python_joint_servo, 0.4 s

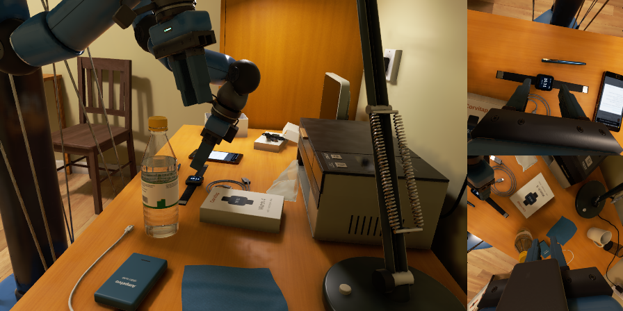R joints -7 9 117 -4 -109 -66, 514 -174 254, 29 -2 -96, 91 -32 28, 22. L joints -21 22 61 14 -104 33, 433 23 63, -42 -8 -91, -20 98 0, 56. Torso joints 753. Base. Camera 745 -676 351, -29 90 -34, 95 32 4
right.servo_j([-0.128, 0.152, 2.034, -0.064, -1.899, -1.148])
right.gripper.move(0.022)
left.servo_j([-0.372, 0.378, 1.060, 0.236, -1.808, 0.582])
left.gripper.move(0.056)
torso.move(0.753)
base.move(0.000, 0.000, 0.000)

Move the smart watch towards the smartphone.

left.servo_j([-0.390, 0.376, 0.946, 0.237, -1.688, 0.562])
